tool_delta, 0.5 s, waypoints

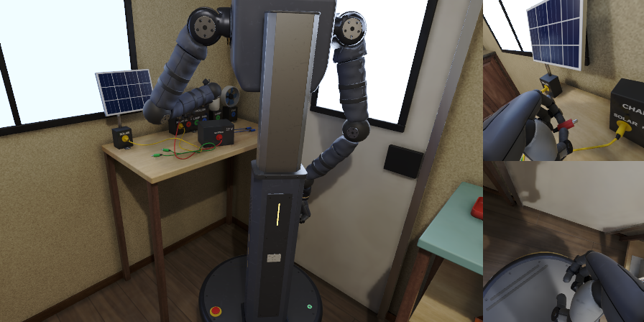R 244 800 1164, -58 78 -22, 71 62 34, 10, tips 17 29 106, 18 65 108, 6 44 74, -10 40 66, -21 39 60. L -263 406 1375, -26 89 38, 95 17 25, 0, tips 18 -37 106, 19 -57 108, 6 -45 62, -10 -43 56, -22 -42 51. Base. Camera 1319, 1 40 92, 100 -3 0

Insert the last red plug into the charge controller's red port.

R500500500500500500501t500499500i500500500m500500501r500500500l500500500 L575545557523487475500t504474480i506526479m500500500r500501500l500500500 B500500500
